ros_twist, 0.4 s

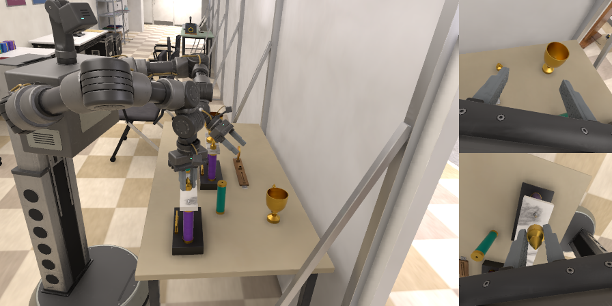R 524 -205 247, 0 0 -100, -73 -68 0, 25. L 655 121 244, 80 -19 -57, -23 -97 0, 80. Base. Camera 720 -1021 786, -8 89 -45, 99 12 7

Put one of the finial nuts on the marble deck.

right_twist: {linear: {x: 0.010, y: -0.018, z: -0.051}, angular: {x: -0.01, y: 0.00, z: 0.01}}
right_gripper: {position: 0.019}
left_twist: {linear: {x: 0.000, y: 0.000, z: 0.000}, angular: {x: 0.00, y: 0.00, z: 0.00}}
left_gripper: {position: 0.080}
cmd_vel: {linear: {x: 0.000, y: 0.000}, angular: {z: 0.000}}
